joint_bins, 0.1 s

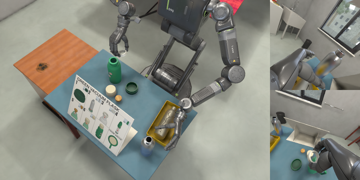R joints 110 47 -107 126 57 -65 107, 452 -101 1029, 6 34 -94, 98 -18 0, 40, tips 15 18 124, 20 73 125, 4 73 126, -12 67 122, -28 69 109. L joints 37 44 -56 76 144 32 -1, 654 325 851, 82 -48 -30, -51 -86 -3, 96, tips 15 12 123, 21 -106 124, 4 -106 125, -13 -107 122, -28 -105 102. Torso joints 308. Base. Camera 1032 419 1926, -42 -30 -86, -62 79 2

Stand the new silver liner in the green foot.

128 128 128 128 128 128 128 66 128 128 128 128 128 128 128 128 128 128 128 128 128 128 128 127 126 129 128 129 132 129 254 128 128 128 128 128 128 128 128 128 128 128 128 128 128 128 128 128 128 128
